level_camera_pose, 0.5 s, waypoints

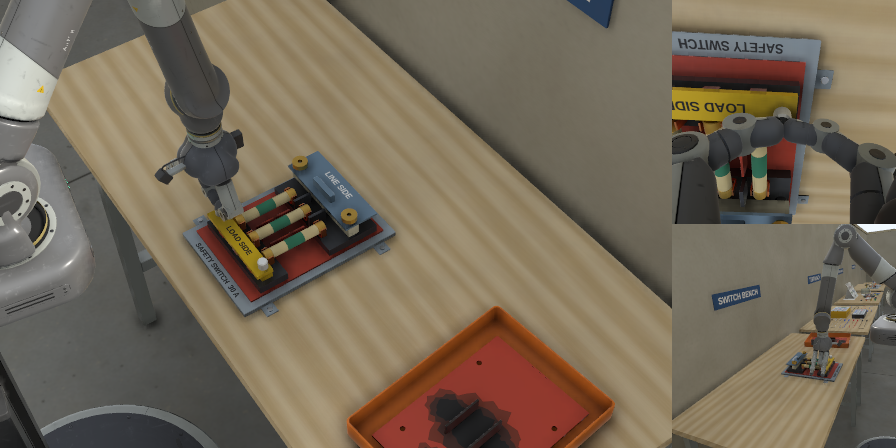R -264 1359 1234, 0 100 0, -56 0 83, 0, tips 0 -12 157, 30 124 157, 0 8 159, -30 121 160. Base. Camera 2293, -3 75 66, 100 4 0
R434840558500600500444500583000t500500500i500500500m500500500r500500500 B500500500

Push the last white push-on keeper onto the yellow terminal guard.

R434842558500600500445500583000t500521486i500492507m500468474r500494504
